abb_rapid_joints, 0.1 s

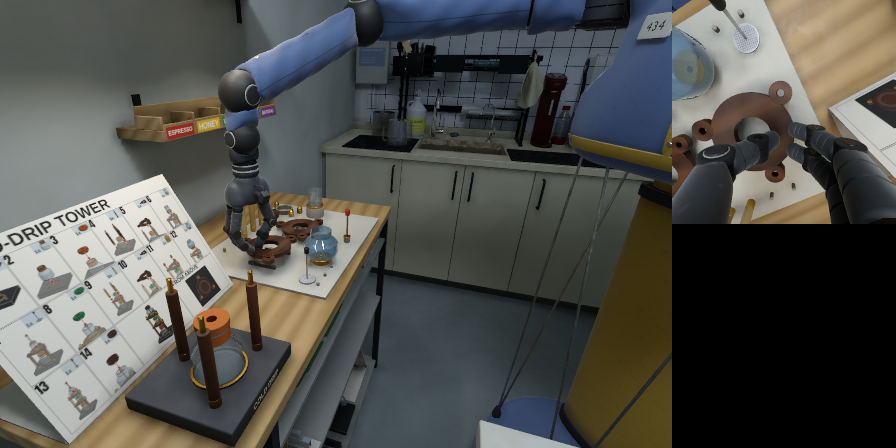R joints 87 35 -111 74 -67 4 103, 889 -322 79, 0 0 -100, 89 45 0, 9, tips 0 -17 176, 15 15 178, -15 15 178. Torso joints 835. Base. Camera 873 517 492, -21 -89 -40, -97 23 1
MoveAbsJ [87.2,34.9,-111.4,73.8,-67.4,3.9,103.5], vmax, fine, tool0;
g_MoveTo 9.1;
Set_thumb [0.0,-17.0,176.5];
Set_index [15.2,14.6,178.1];
Set_middle [-15.2,14.7,178.4];
Set_torso [835.2];
Set_base [0.0,0.0,0.0];

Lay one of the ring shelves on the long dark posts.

MoveAbsJ [88.2,33.3,-111.8,73.5,-68.1,4.8,104.8], vmax, fine, tool0;
g_MoveTo 0.0;
Set_thumb [0.0,9.9,162.5];
Set_index [15.2,-6.3,168.2];
Set_middle [-15.2,-7.2,168.5];
